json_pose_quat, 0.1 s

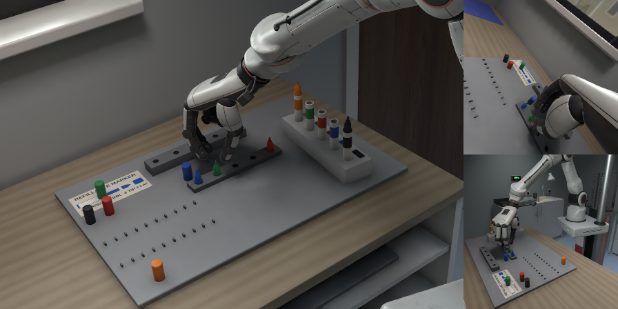R 654 305 81, 4 4 -100, 70 71 5, 23, tips 21 45 176, 34 89 177, 9 89 178, -14 57 94, -31 55 84. Base. Camera -476 557 858, 80 -20 -56, -30 -95 -9
{"arm": {"position": [0.654, 0.305, 0.081], "rotation": [0.009, 0.379, 0.925, 0.024], "gripper": 0.023, "thumb": [0.021, 0.045, 0.176], "index": [0.034, 0.089, 0.177], "middle": [0.009, 0.089, 0.178], "ring": [-0.014, 0.057, 0.094], "little": [-0.031, 0.055, 0.084]}, "base": [0.000, 0.000, 0.000]}

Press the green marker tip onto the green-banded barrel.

{"arm": {"position": [0.655, 0.306, 0.078], "rotation": [0.013, 0.379, 0.925, 0.030], "gripper": 0.024, "thumb": [0.021, 0.044, 0.176], "little": [-0.030, 0.055, 0.084]}}
